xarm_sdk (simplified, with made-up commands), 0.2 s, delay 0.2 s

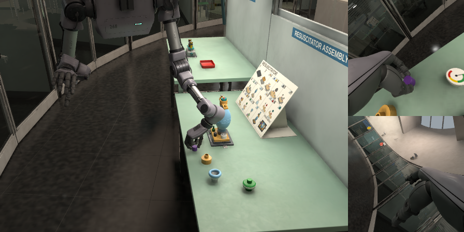R 450 -343 472, 69 -31 -65, 71 12 69, 96, tips 15 -12 123, 26 105 124, 5 106 125, -16 106 122, -40 102 103. L 326 239 34, 0 0 -100, 33 94 0, 24, tips 15 -25 125, 22 -63 126, 5 -65 126, -11 -40 66, -27 -38 59. Base. Camera 1561 -399 916, -82 35 -45, 40 91 -2
right.set_servo_cartesian([450.0, -343.5, 472.0, 133.4, 17.7, 81.9])
right.set_gripper_position(850)
right.move_thumb(15.0, -12.1, 123.1)
right.move_index(25.9, 105.4, 124.4)
right.move_middle(5.0, 106.3, 125.3)
right.move_ring(-16.1, 106.2, 121.7)
right.move_little(-39.7, 102.0, 103.2)
left.set_servo_cartesian([326.1, 238.8, 33.5, 179.8, 0.1, 160.6])
left.set_gripper_position(216)
left.move_thumb(14.7, -24.6, 124.7)
left.move_index(21.8, -62.6, 126.2)
left.move_middle(5.0, -65.2, 125.6)
left.move_ring(-11.3, -40.0, 66.1)
left.move_little(-27.1, -37.9, 59.3)
base.move(0.0, 0.0, 0.0)

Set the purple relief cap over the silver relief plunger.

right.set_servo_cartesian([449.9, -343.4, 472.0, 133.4, 17.7, 81.9])
left.set_servo_cartesian([320.6, 251.3, 72.2, 179.9, -0.3, 170.3])
left.set_gripper_position(51)
left.move_thumb(17.0, -45.6, 119.4)
left.move_index(20.9, -54.5, 122.6)
left.move_middle(5.0, -55.4, 122.0)
left.move_ring(-11.3, -40.0, 63.1)
left.move_little(-27.1, -38.0, 55.9)
